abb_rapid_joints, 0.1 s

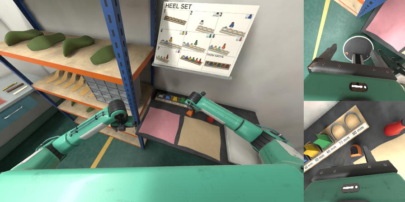R joints 37 44 -54 99 -150 89 88, 606 -336 69, 29 -30 -91, -71 -71 0, 56. L joints 31 33 -50 129 51 -115 69, 398 145 154, 0 0 -100, 0 -100 0, 110. Torso joints 743. Base. Camera 132 -2 730, 65 -1 -76, -2 -100 0
T_ROB_R: MoveAbsJ [37.4,43.9,-54.1,99.0,-150.1,89.3,88.2], vmax, fine, tool0;
T_ROB_R: g_MoveTo 56.1;
T_ROB_L: MoveAbsJ [31.3,33.5,-50.1,129.1,50.8,-115.3,69.1], vmax, fine, tool0;
T_ROB_L: g_MoveTo 110.0;
Set_torso [742.9];
Set_base [0.0,0.0,0.0];

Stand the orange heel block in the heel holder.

T_ROB_R: MoveAbsJ [37.1,43.7,-54.3,98.5,-150.5,88.7,88.2], vmax, fine, tool0;
